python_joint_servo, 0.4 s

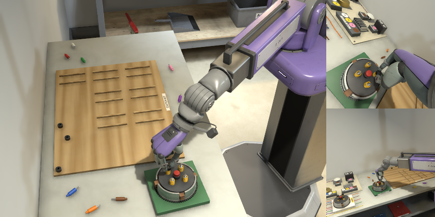R joints -24 85 71 -13 -50 24, 658 250 950, -2 0 -100, 99 10 -1, 0, tips 13 33 121, 17 59 122, 7 31 73, -8 28 66, -17 31 57. Torso joints 705. Base. Camera 997 916 1847, -32 -67 -67, -90 43 0
arm.servo_j([-0.417, 1.476, 0.071, -0.235, -0.880, 0.413])
arm.gripper.move(0.000)
arm.move_thumb(0.013, 0.033, 0.121)
arm.move_index(0.017, 0.059, 0.122)
arm.move_middle(0.007, 0.031, 0.073)
arm.move_ring(-0.008, 0.028, 0.066)
arm.move_little(-0.017, 0.031, 0.057)
torso.move(0.705)
base.move(0.000, 0.000, 0.000)

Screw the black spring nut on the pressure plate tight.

arm.servo_j([-0.551, 1.485, 0.139, -0.639, -1.410, 1.501])
arm.move_thumb(0.019, 0.051, 0.114)
arm.move_index(0.019, 0.043, 0.117)
arm.move_middle(0.007, 0.032, 0.070)
arm.move_ring(-0.008, 0.029, 0.063)
arm.move_little(-0.016, 0.030, 0.058)
